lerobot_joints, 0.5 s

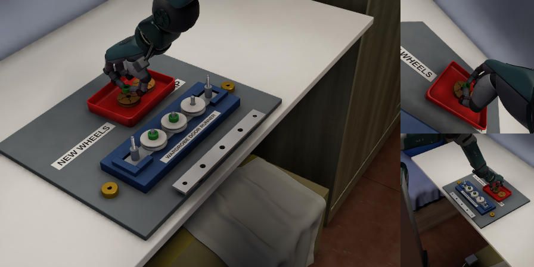R joints 64 86 71 -17 0, 351 -562 36, 1 -3 -100, 44 -90 4, 5, tips 18 33 106, 18 61 107, 6 43 68. Torso joints 937. Base. Camera 600 249 639, -34 -68 -65, -88 47 -3
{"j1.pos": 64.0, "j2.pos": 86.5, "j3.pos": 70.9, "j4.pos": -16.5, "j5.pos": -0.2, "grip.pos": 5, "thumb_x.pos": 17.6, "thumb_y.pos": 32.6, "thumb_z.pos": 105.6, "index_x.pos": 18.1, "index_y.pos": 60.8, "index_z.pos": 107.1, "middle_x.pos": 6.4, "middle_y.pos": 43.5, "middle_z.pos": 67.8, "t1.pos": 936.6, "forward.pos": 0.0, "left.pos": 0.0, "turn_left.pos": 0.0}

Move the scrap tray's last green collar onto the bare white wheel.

{"j1.pos": 64.1, "j2.pos": 84.9, "j3.pos": 73.3, "j4.pos": -17.1, "j5.pos": -0.3, "grip.pos": 0, "thumb_x.pos": 17.7, "thumb_y.pos": 37.2, "thumb_z.pos": 104.2, "index_x.pos": 19.1, "index_y.pos": 55.3, "index_z.pos": 105.0, "middle_x.pos": 6.4, "middle_y.pos": 44.5, "middle_z.pos": 63.4, "t1.pos": 936.7, "forward.pos": 0.0, "left.pos": 0.0, "turn_left.pos": 0.0}
